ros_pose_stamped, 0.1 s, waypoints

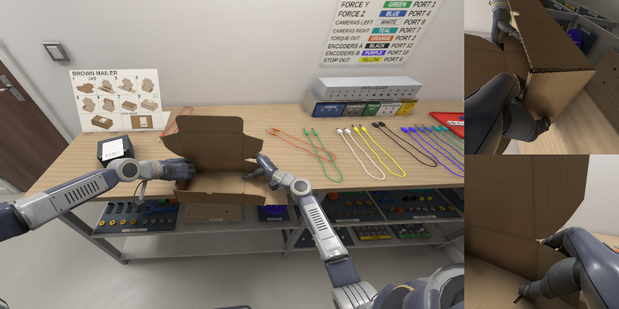R 606 -105 910, 38 69 -62, 83 4 55, 73, tips 25 13 128, 21 103 125, 4 100 127, -12 97 123, -29 99 105. L 590 144 918, 65 -2 -76, 6 100 2, 12, tips 13 -38 124, 21 -64 124, 4 -67 123, -12 -66 121, -28 -68 109. Base. Head -5 44. Camera 115 -6 1470, 71 -6 -70, -9 -100 0
right_pose: {position: {x: 0.6063, y: -0.1047, z: 0.9103}, orientation: {x: -0.542, y: -0.719, z: -0.431, w: 0.063}}
right_gripper: {position: 0.0734}
right_thumb: {thumb_x: 0.0247, thumb_y: 0.0130, thumb_z: 0.1276}
right_index: {index_x: 0.0209, index_y: 0.1030, index_z: 0.1252}
right_middle: {middle_x: 0.0042, middle_y: 0.0999, middle_z: 0.1270}
right_ring: {ring_x: -0.0123, ring_y: 0.0973, ring_z: 0.1232}
right_little: {little_x: -0.0285, little_y: 0.0985, little_z: 0.1055}
left_pose: {position: {x: 0.5897, y: 0.1439, z: 0.9178}, orientation: {x: 0.032, y: 0.937, z: 0.000, w: 0.348}}
left_gripper: {position: 0.0121}
left_thumb: {thumb_x: 0.0131, thumb_y: -0.0380, thumb_z: 0.1237}
left_index: {index_x: 0.0209, index_y: -0.0635, index_z: 0.1236}
left_middle: {middle_x: 0.0039, middle_y: -0.0667, middle_z: 0.1234}
left_ring: {ring_x: -0.0124, ring_y: -0.0655, ring_z: 0.1208}
left_little: {little_x: -0.0280, little_y: -0.0681, little_z: 0.1093}
base: {forward: 0.0000, left: 0.0000, turn_left: 0.000}
head: {pan: -0.089, tilt: 0.768}

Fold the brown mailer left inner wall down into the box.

right_pose: {position: {x: 0.6057, y: -0.1107, z: 0.9103}, orientation: {x: -0.540, y: -0.722, z: -0.427, w: 0.061}}
right_gripper: {position: 0.0960}
right_thumb: {thumb_x: 0.0093, thumb_y: -0.0300, thumb_z: 0.1137}
right_index: {index_x: 0.0209, index_y: 0.1061, index_z: 0.1246}
right_middle: {middle_x: 0.0043, middle_y: 0.1060, middle_z: 0.1254}
right_ring: {ring_x: -0.0123, ring_y: 0.1067, ring_z: 0.1214}
right_little: {little_x: -0.0280, little_y: 0.1046, little_z: 0.1021}
left_pose: {position: {x: 0.5688, y: 0.1357, z: 0.9578}, orientation: {x: 0.037, y: 0.974, z: 0.004, w: 0.225}}
left_gripper: {position: 0.0583}
left_thumb: {thumb_x: 0.0144, thumb_y: -0.0088, thumb_z: 0.1246}
left_index: {index_x: 0.0209, index_y: -0.0891, index_z: 0.1258}
left_middle: {middle_x: 0.0039, middle_y: -0.0884, middle_z: 0.1260}
left_ring: {ring_x: -0.0125, ring_y: -0.0868, ring_z: 0.1219}
left_little: {little_x: -0.0276, little_y: -0.0863, little_z: 0.1089}
base: {forward: -0.0002, left: 0.0000, turn_left: 0.000}
